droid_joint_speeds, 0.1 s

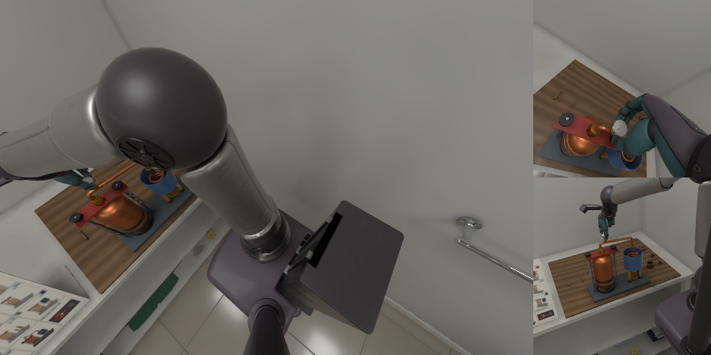R joints -30 13 -3 99 -32 40 55, 537 187 1098, 1 0 -100, 99 -14 1, 25, tips 15 26 124, 24 66 126, 6 66 125, -10 43 56, -22 42 51. Torso joints 678. Base. Camera -19 100 1547, 30 -42 -86, -81 -58 0

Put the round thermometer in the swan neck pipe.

[0.00, 0.00, 0.00, 0.00, 0.00, 0.00, 0.00, 0.87, -0.009, -0.085, 0.020, 0.006, 0.056, 0.011, 0.000, 0.041, 0.011, 0.000, 0.000, 0.000, 0.000, 0.000, 0.000, 0.000, 0.000, 0.000, 0.00]
